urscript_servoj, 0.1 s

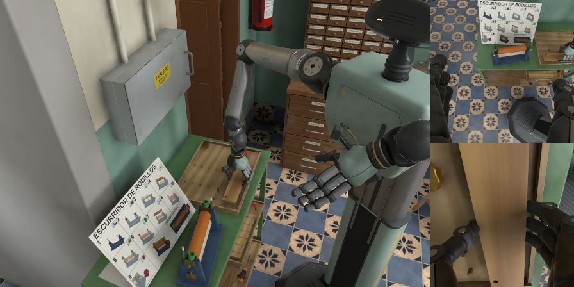R joints 45 86 -107 108 -29 -19 -28, 226 -479 41, 0 0 -100, -64 77 0, 54, tips 0 -37 145, 23 35 147, 0 35 147, -23 35 146. L joints 103 62 -54 142 -71 17 -143, 415 88 621, 40 -62 -68, -85 -53 -2, 126, tips 0 76 145, 23 -74 147, 0 -74 147, -23 -74 147. Torso joints 940. Base. Camera 890 467 1195, -39 -67 -63, -85 53 -3
servoj([0.7780, 1.4986, -1.8618, 1.8863, -0.5139, -0.3277, -0.4909]) # right
rq_move(146) # right
set_thumb([0.000, -0.037, 0.145]) # right
set_index([0.023, 0.035, 0.147]) # right
set_middle([0.000, 0.035, 0.147]) # right
set_ring([-0.023, 0.035, 0.146]) # right
servoj([1.7938, 1.0786, -0.9367, 2.4730, -1.2370, 0.2959, -2.4888]) # left
rq_move(0) # left
set_thumb([0.000, 0.076, 0.145]) # left
set_index([0.023, -0.074, 0.147]) # left
set_middle([0.000, -0.074, 0.147]) # left
set_ring([-0.023, -0.074, 0.147]) # left
set_torso([0.940])
set_base([0.000, 0.000, 0.0000])

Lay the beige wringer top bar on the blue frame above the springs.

servoj([0.8004, 1.5556, -1.8331, 1.9503, -0.5702, -0.3343, -0.4818]) # right
rq_move(176) # right
set_thumb([0.000, -0.008, 0.137]) # right
set_index([0.023, 0.019, 0.144]) # right
set_middle([0.000, 0.019, 0.144]) # right
set_ring([-0.023, 0.019, 0.143]) # right
servoj([1.7939, 1.0794, -0.9363, 2.4739, -1.2367, 0.2963, -2.4884]) # left
set_base([0.000, 0.000, -0.0005])
